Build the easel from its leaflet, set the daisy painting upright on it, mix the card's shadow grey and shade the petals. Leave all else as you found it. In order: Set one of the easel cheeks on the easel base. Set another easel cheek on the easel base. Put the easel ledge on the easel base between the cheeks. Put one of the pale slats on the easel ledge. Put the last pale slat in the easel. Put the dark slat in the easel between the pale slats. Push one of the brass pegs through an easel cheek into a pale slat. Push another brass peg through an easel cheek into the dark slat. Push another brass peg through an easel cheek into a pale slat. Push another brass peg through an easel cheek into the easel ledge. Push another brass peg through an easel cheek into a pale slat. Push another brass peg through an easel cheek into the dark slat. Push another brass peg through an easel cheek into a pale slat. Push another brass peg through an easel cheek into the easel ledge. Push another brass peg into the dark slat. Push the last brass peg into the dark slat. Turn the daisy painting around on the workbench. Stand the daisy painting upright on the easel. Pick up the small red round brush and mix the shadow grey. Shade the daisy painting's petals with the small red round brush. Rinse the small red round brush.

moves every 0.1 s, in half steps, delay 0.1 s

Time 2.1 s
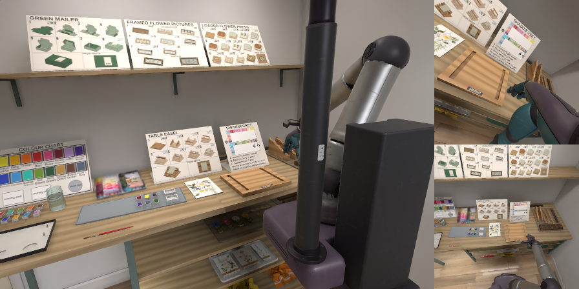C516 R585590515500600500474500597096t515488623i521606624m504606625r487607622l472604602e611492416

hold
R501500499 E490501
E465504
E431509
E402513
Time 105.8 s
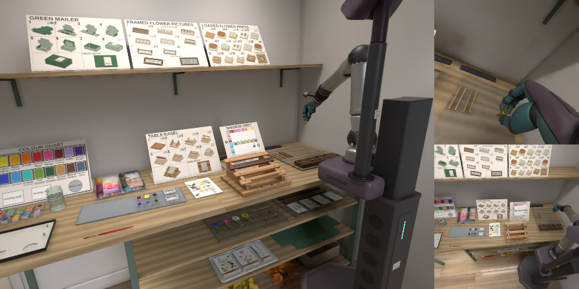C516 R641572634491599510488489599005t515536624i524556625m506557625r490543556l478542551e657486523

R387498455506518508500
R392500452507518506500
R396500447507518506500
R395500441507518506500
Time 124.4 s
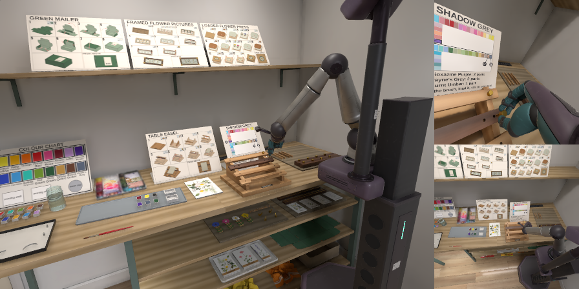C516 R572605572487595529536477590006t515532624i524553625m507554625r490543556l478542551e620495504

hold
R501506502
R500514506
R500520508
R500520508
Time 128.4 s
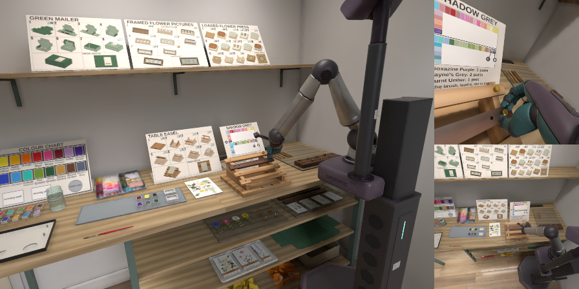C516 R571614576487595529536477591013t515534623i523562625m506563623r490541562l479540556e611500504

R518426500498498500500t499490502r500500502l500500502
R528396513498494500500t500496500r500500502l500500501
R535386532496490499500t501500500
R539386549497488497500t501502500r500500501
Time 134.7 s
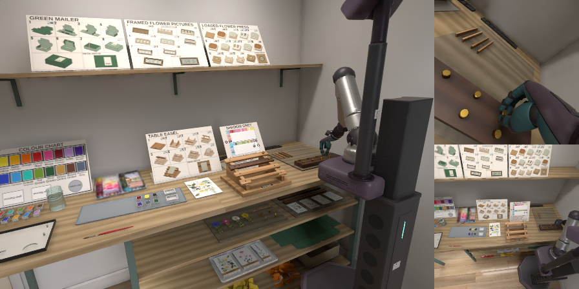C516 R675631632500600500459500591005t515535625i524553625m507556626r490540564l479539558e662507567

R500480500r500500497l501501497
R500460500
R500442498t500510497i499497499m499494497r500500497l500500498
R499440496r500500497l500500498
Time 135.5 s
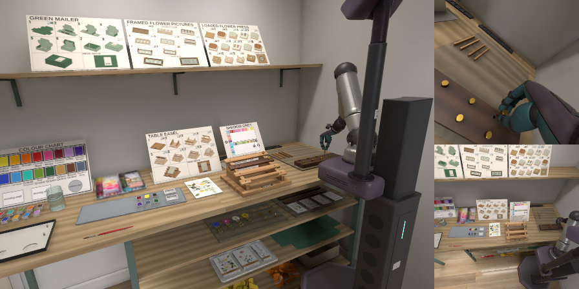C516 R675621632500600500459500591005t515535625i524553625m506557626r490540558l479540552e660502560

Rr500501499l500501499
R499492498
R484460496502502500500
R468424494501506502500r499502499
R454396493501508502500
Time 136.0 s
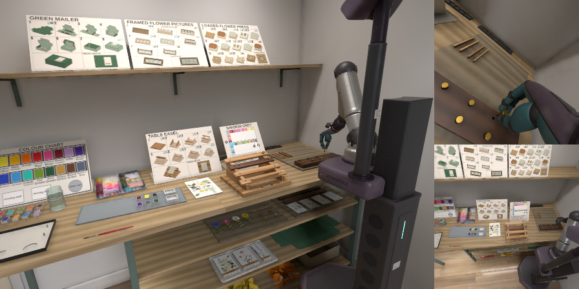C516 R674618632500600500460499592005t515535625i524553625m506557626r490541557l478541551e659501559

R451388492501508504500e460456414
R451386492501508504500e464460413
R452386494501508504500
R452386494501510502500
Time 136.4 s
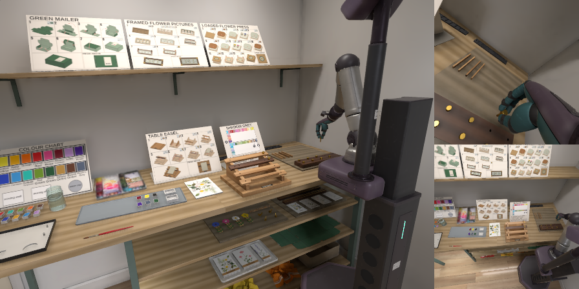C516 R665599631498600501464498593005t515535625i524553625m506557626r490543556l478541551e653493545

R452386494501510502500
R449388491501510504500
R444390492501510504500
R432402491503512505500
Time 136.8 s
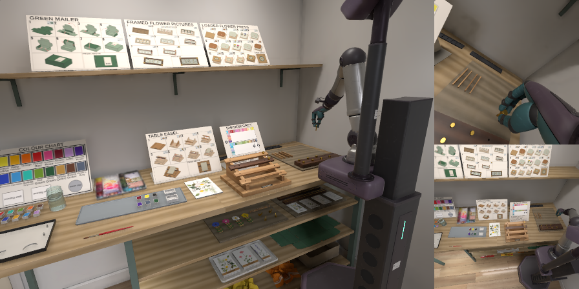C516 R656579630496600502470496595005t515535625i524553625m506557626r490543556l478541551e651488530

R418416490503514505500
R402440488504518507500
R390462485504520507500
R382482485506522508500t501512496m499493496
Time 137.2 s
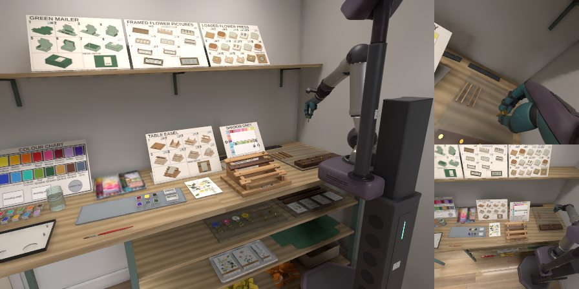C516 R642566629494600505479494597005t515535625i524553625m506557626r490543556l478541551e653486518

R380492486506522508500t501513495i499496498m499492496
R378496486506522508500i499495498
R386498486506522508500
R419498488504516507500
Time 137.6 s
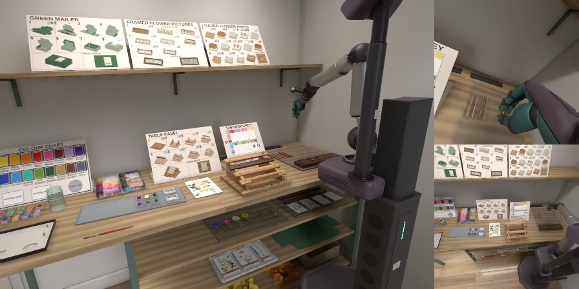C516 R621564627491599509491490599004t516536624i524553625m505557625r490543556l478541551e652486514

R460498494t500512497
Rt500511497i499497499m500492497
Rt499509498m500493498
Ri499498499
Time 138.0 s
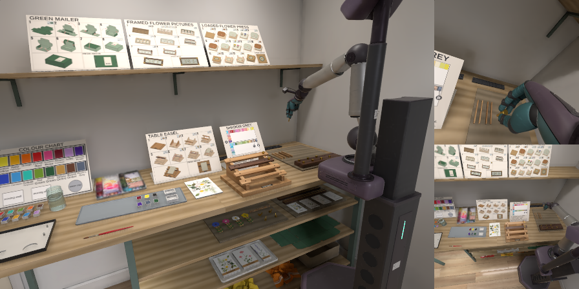C516 R613564626489599512497488599004t516536625i524553625m505557626r490543556l478541551e649486514

Rm500493497
hold
hold
R504500499
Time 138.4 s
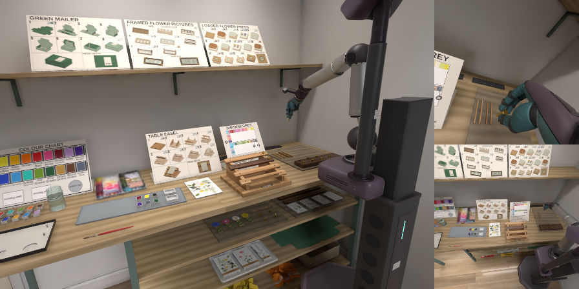C516 R613564626489599512497488599004t516535625i524553625m506557626r490543556l478541551e649486514

hold
hold
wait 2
B494500500
B482500500
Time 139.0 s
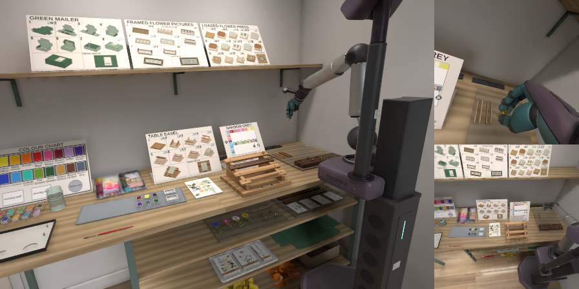C516 R613564626489599511497488599004t516535625i524553625m506557626r490543556l478541551e649486514

B469500500
B457499500
B448499500
B441499500
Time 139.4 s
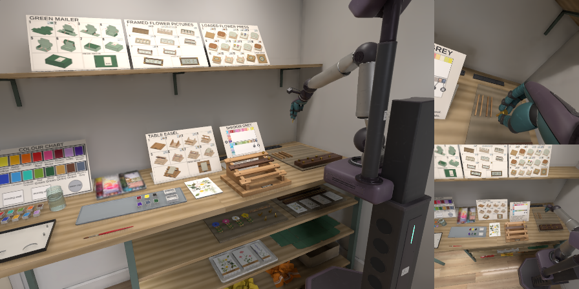C516 R617564618489599511497488599004t516535625i524553625m506557626r490543556l478541551e655486503

B436499500
B434498500
Rt498509497m500493496 B435498500
B438499500
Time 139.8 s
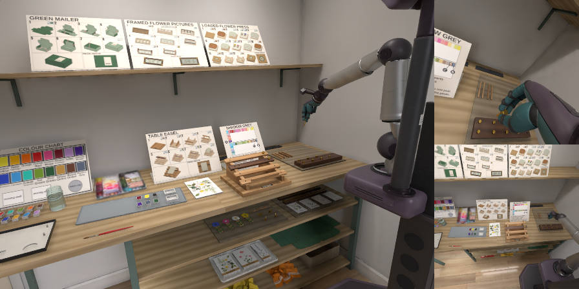C516 R629564592489599512497488599004t516535625i524553625m506557626r490543556l478541551e666486480

R502500500 B444499500
B452499500
B462499500
B473500500
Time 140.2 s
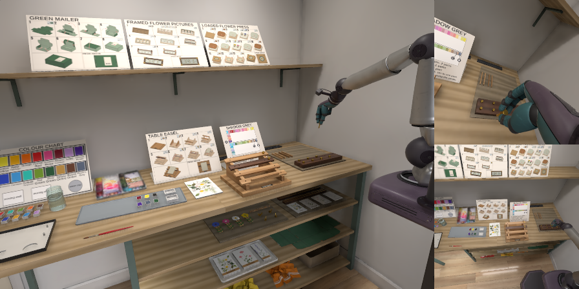C516 R638564572489599512497488599005t515535625i524553625m506557626r490543556l478541551e676486458

B486500500
hold
hold
hold
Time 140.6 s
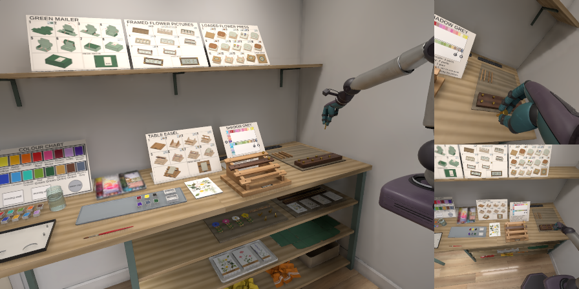C516 R643564563489599512497488599005t515535625i524553625m506557626r490543556l478541551e679486451

Rt499510497m500491496
hold
Rt499511497
hold
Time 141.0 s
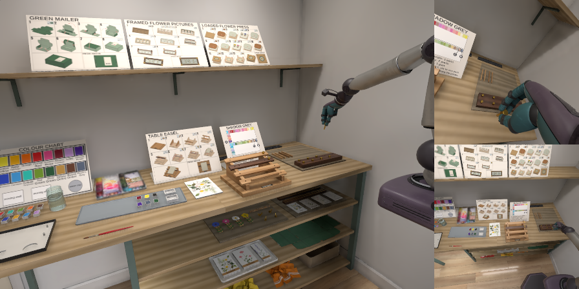C516 R642564564489599512497488599004t515535625i524553625m506557626r490543556l478541551e679486452

hold
R458498494503508503500
R412498490505516503500t499512496i499497499
R374500485507522506500
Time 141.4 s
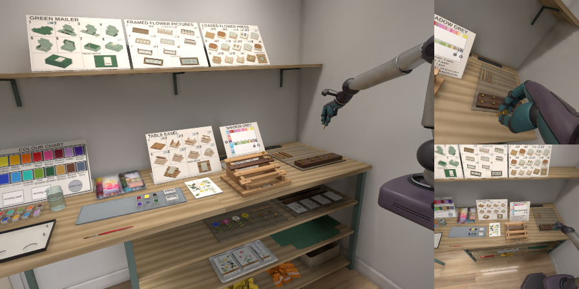C516 R642564564489599512497488599004t515536625i524553625m506557626r490543556l478541551e678486452

R366502485507524506500
R368508485509524506500
R370518486509524506500
R378540486509522506500
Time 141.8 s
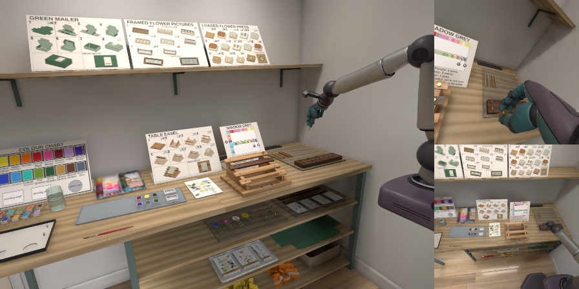C516 R619565562487598517512484598004t515536625i524553625m506557626r490543556l478541551e665488452

R388562486509520506500
R406584489507518504500
R418600490507514504500
R428608490505512503500
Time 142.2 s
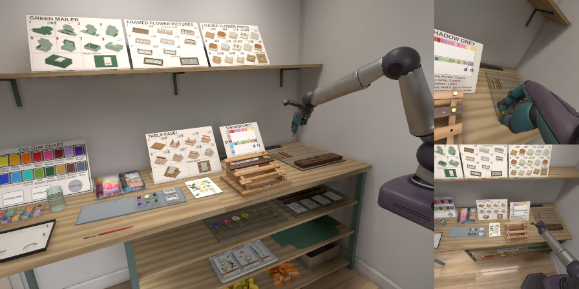C516 R598574560487596524525480595004t515536625i524553625m506557626r490543556l478541551e644497450

R431612489505512503500
R432612491505512503500
R434612492505512503500
R448602501503510503500
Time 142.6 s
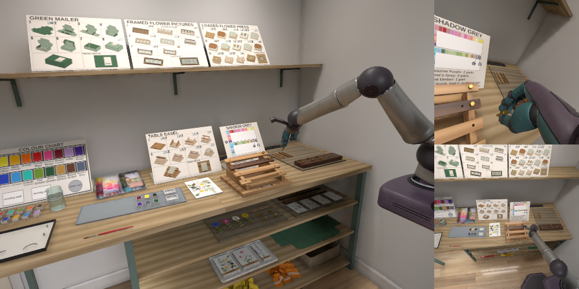C516 R586594559488595528532477592004t515536625i524553625m506557626r490543556l478541551e626511449

R467586508
R487554511
R497526505
hold
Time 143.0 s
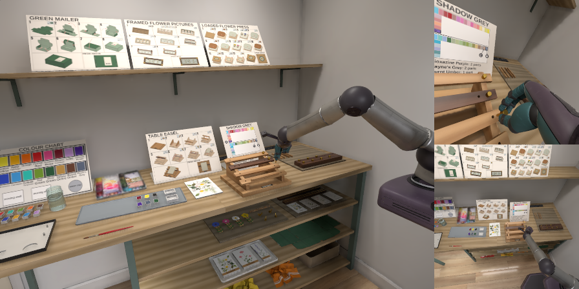C516 R578610560488595530537476590004t515536625i524553625m506557626r490543556l478541551e615524451

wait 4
R504496501
hold
hold
R502496499
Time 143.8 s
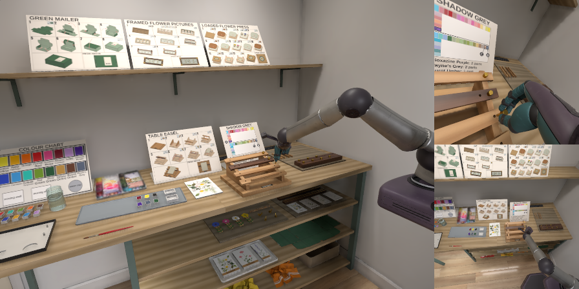C516 R578610560488595530536476590004t515536625i524553625m506557626r490543556l478541551e615525451

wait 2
R501506502
R499514504
R499520506
R499518506
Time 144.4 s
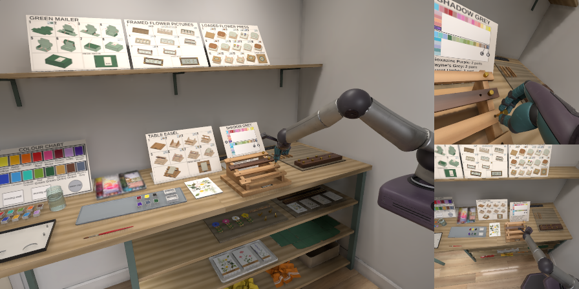C516 R578612560488595530536476590004t515536625i524553625m506557626r490543556l478541551e615526451

R501512504
hold
hold
Rt500512496m500490495
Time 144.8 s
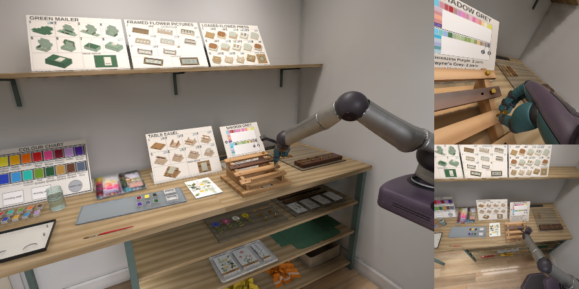C516 R577614561488595530536476590004t515536625i524553625m506557626r490543556l478541551e613528452

hold
hold
R502500499
R500502498
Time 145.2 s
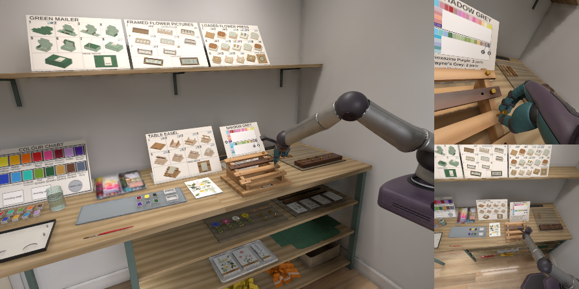C516 R577614561488595530536476590004t515536625i524553625m507557626r490543556l478541551e613528452

R500506500
R500508502
R501514504
R499516504
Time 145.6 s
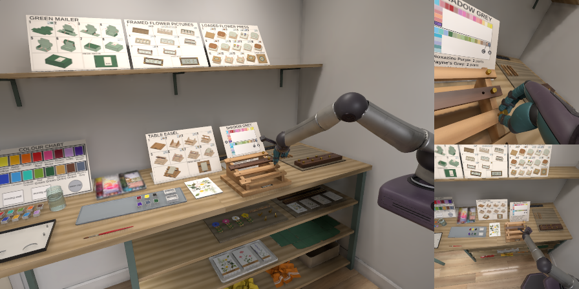C516 R577615561488595530536476590005t515535625i524553625m507557626r490543556l478541551e613529453

R499518506
R499516506
R499512504
hold
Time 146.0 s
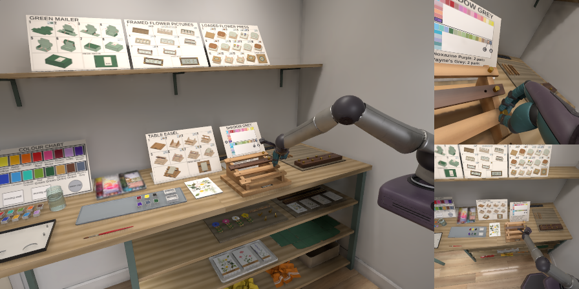C516 R576619563488595530536476590005t515535625i524553625m507557626r490543556l478541551e612531454

Ri499498500
hold
hold
Rt500506498i500499499m499495497
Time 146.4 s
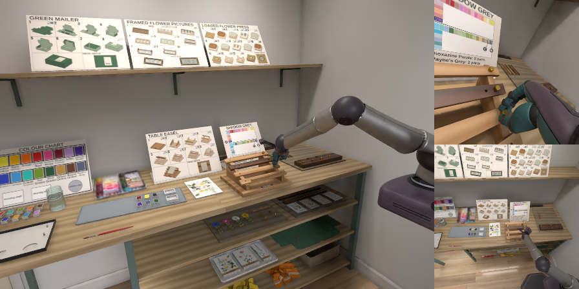C516 R576619563488595530536476590005t515536625i524553626m507557626r490543556l478541551e611532454

Rt501500500i500500499m500499500
Rt500498500i500502500m500502500
Rt500496500i500504500m501504500
Rt500490500i501512500m500510500r500499502l500499502
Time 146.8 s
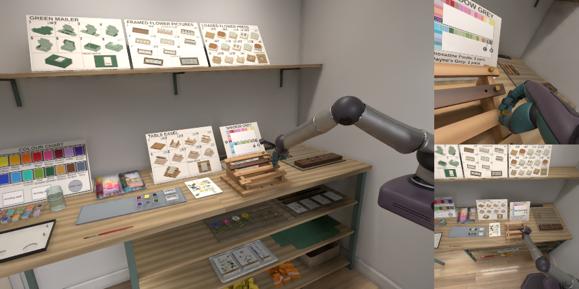C516 R576619563488595530536476590007t515534625i524555625m507559626r490543556l478541551e611532454

Rt500489499m500510499r500498504l500499504
Rt500489500i500513500m499509500r500499503l500499503
Rt500492500i499505500m499505499r501497504l501499505
Ri499501500m499502500r500499505l501499504
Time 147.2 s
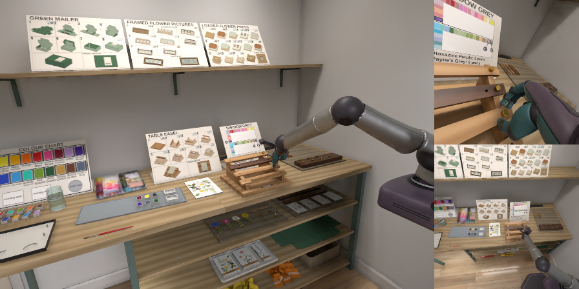C516 R576619563488595530536476590028t515525624i525568625m506569625r490541560l478540555e611532454

Rt500502500m500499500r500500506l501499504
Rt500508499i499496499m500496499r500501502l500500501
Rt501513498i499495499m500494499r500501498l500500498
Rt501513498r500500497l501500497
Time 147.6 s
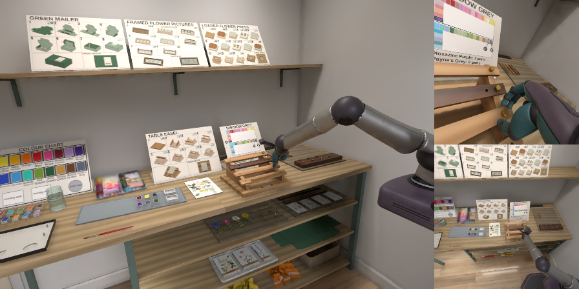C516 R576619562488595530536476590024t515527624i523566625m506568624r490540565l478539559e611532454

Rr500500497l501501497
R515478500i500498500m500498500r500500497l501501498
R533444500498498500500t499490502i501503501m500502501r500500502l500499502
R561422513496494499500t499487502r500499503
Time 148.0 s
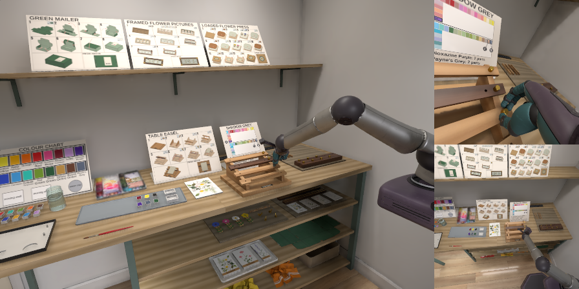C516 R577618563488595530536476590012t516536622i523562624m506564624r490540561l479540555e612532454

R584422535494490499500t499488502
R602440554493488496500t500497501r500500502l500500502
R611454567491488496500
R615466570491486496500t500503500r500501502
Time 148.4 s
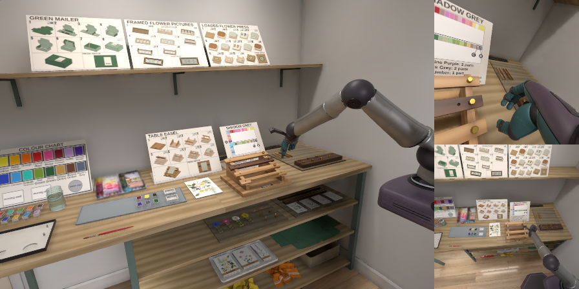C516 R591606569488596526531479593026t515525625i524566625m506566625r490540565l479539559e620519457

R616476570491486496500
R618486571491486494500
R618492571491486494500
R618496571491486494500
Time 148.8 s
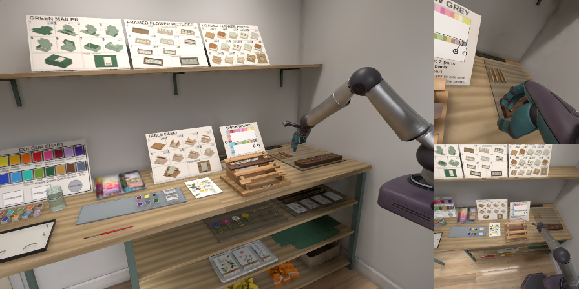C516 R611602581489598519522484596024t515527624i524566625m506566625r490540566l479539559e633509471

R618496571491486496500
R618496571491486496500
R618496571491486496500
R618496573493486494500
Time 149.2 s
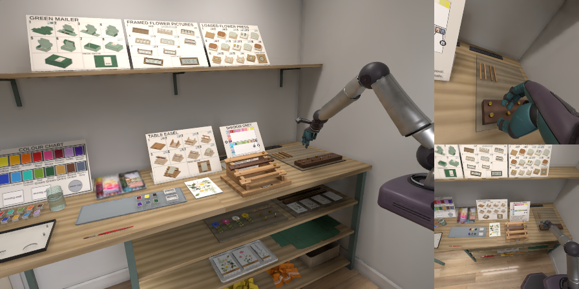C516 R631602593491599512514489598024t515527624i524566625m506566625r490540566l479539559e650505486

R618498571493486494500
R618504571493486494500
R616514570491486494500
R614526570491486494500
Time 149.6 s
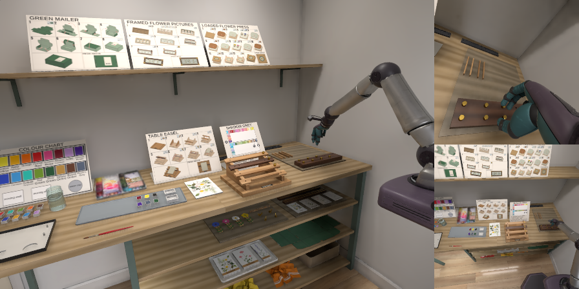C516 R650602605494600507505493600024t515527624i524566625m506566625r490540566l479539559e669505499

R611542567493486494500
R606554564495488495500
R602566561495488495500
R584576550495490495500
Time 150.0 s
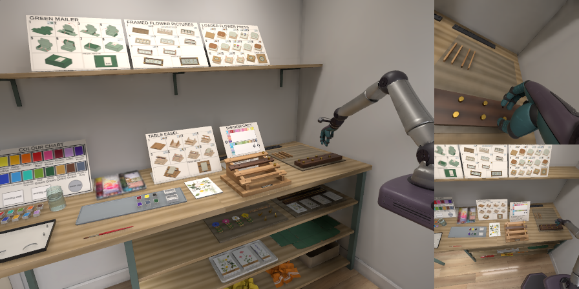C516 R669610617498600502497498600024t515527624i524566625m506566625r490540566l479539559e686514511

R560588533
R533576516499496498500
R513548505
hold
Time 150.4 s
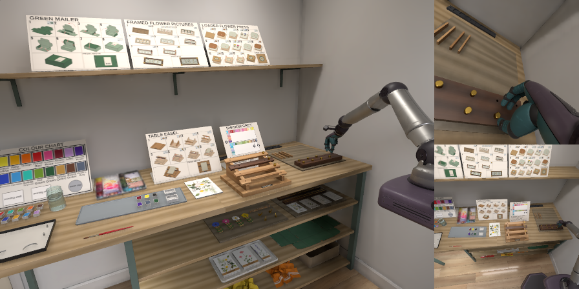C516 R679624623500600499493501600024t515527624i524566625m506566625r490540566l479539559e695526520

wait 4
R499498498
hold
hold
R499512498
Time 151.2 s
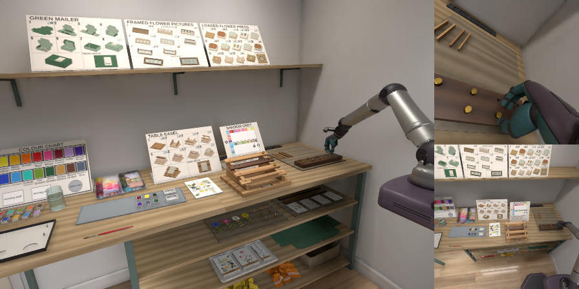C516 R679625623500600500492500600024t515527624i524566625m506566625r490540566l479539559e695527521

R499524498
R499534498
R500532498
R500524498
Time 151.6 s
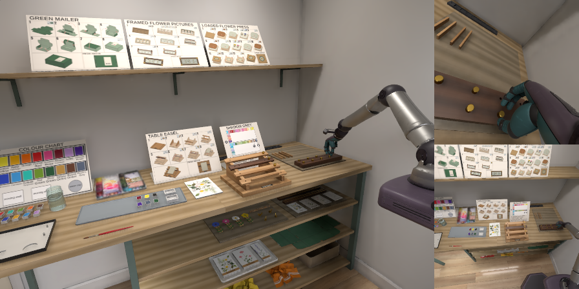C516 R679629623500600500492500600024t515527624i524566625m506566625r490540566l479539559e695529522

hold
hold
Ri500496501m500496501
hold
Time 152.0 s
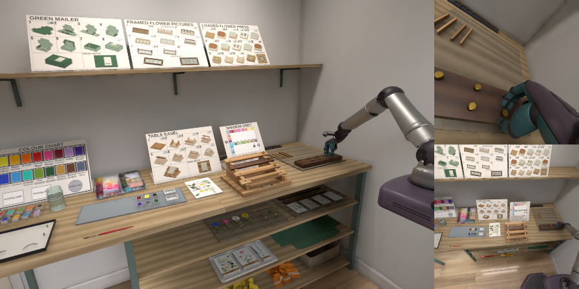C516 R679632623500600500492500600024t515527625i524566625m506566625r490540566l479539559e695530523

Ri500495500m500495500
Ri500492499m500494500
Ri500492499m500494500
Rm500495500
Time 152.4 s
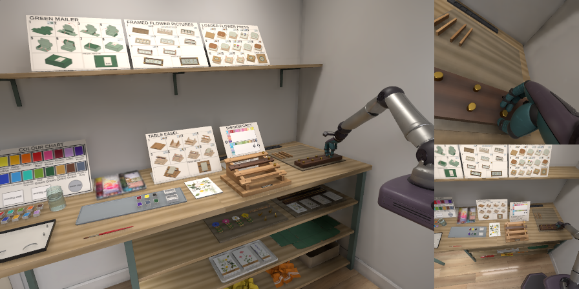C516 R679631623500600500492500600018t515527624i524561626m506561625r490540566l479539559e695530523

Ri500495500m500494500
Ri500495500m500494500
Rt500502500i500498500m500499499
Rt501506499i499499499m500498498r500500499
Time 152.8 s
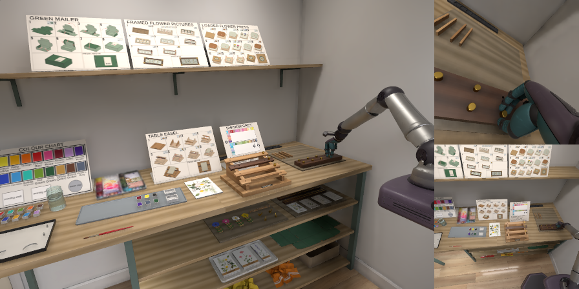C516 R679631623500600500492500600012t515528624i524553626m506555626r490540566l479539559e694530523

Rt501511498i499498498m500496497r500500497l501501498
Rt501512497i499497498m500495497
Ri499496498r500500497l501501497
Rt501509497i499495498m500493497r500500497
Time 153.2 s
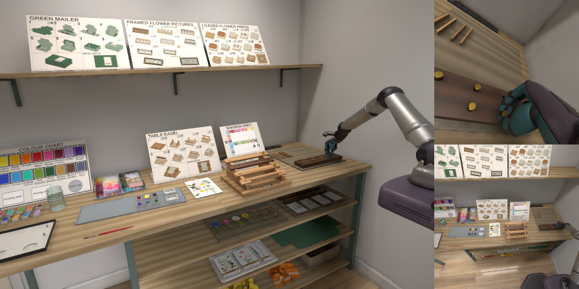C516 R679632623500600500492500600006t515533624i524553625m506555625r490541564l479539558e694530523

R500496498l500500498
R500478498r500500497l500500498e510492494
R499458496i498495499r500500497l500500498
R499440496
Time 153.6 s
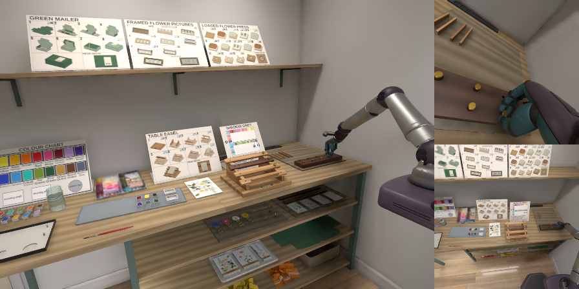C516 R679631623500600500492500600006t516533623i524552624m507555625r490540561l479540555e695530523

R499438496t500507498i499497499m499494498r500501497l500501498
R500456498t500506499m499495498l500501498
Ri500498499
R502492500r499501499l500501499
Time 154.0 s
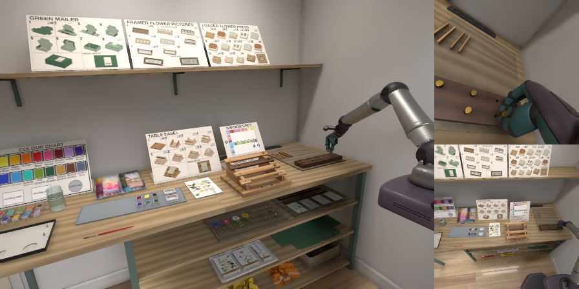C516 R679622623500600500492500600006t516532624i524552625m506554625r491541558l479541553e696525520

hold
hold
R487466468502500500500
R472436437504500501500
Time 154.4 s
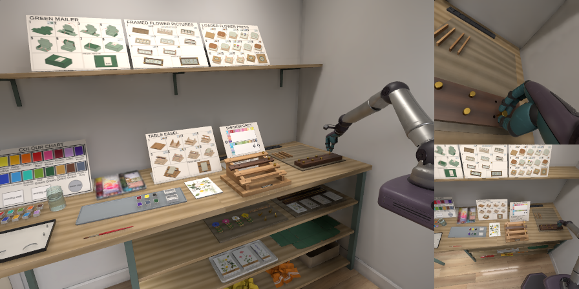C516 R679621623500600500492500600006t516532624i524552625m506554625r490542557l478542552e696525519

R460408412506500501500
R457406407
R457406407503500503500t500508498r500501499
R459408407503500503500t500509497i499497499m500494497
